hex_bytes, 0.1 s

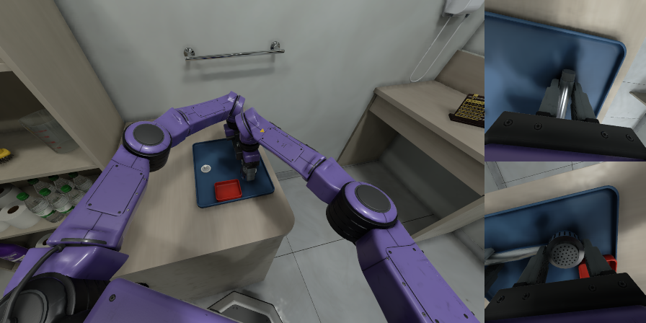R 22 522 434, 0 100 0, 21 0 -98, 59. L -13 543 580, 9 100 2, 97 -9 23, 24. Base. Head 16 48. Camera 566, 0 74 67, 100 0 0

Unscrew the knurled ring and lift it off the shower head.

7FD8057FC7FF8015597A5800800800800800800D49800800800800800
